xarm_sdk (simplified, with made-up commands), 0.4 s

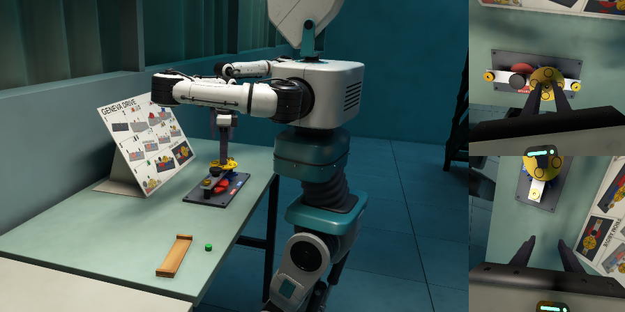R 458 -110 126, 0 1 -100, 91 41 1, 60. L 343 56 96, 0 0 -100, 49 -87 0, 29. Base. Camera -357 1173 541, 48 -82 -31, -86 -51 3
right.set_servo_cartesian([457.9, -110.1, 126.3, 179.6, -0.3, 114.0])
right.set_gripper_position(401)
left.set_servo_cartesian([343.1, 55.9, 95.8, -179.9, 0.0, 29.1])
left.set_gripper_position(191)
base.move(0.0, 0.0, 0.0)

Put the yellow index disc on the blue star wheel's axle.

right.set_servo_cartesian([457.9, -110.0, 126.7, 179.6, -0.2, 114.0])
left.set_servo_cartesian([343.4, 55.7, 87.8, -179.9, 0.0, 29.1])
left.set_gripper_position(0)
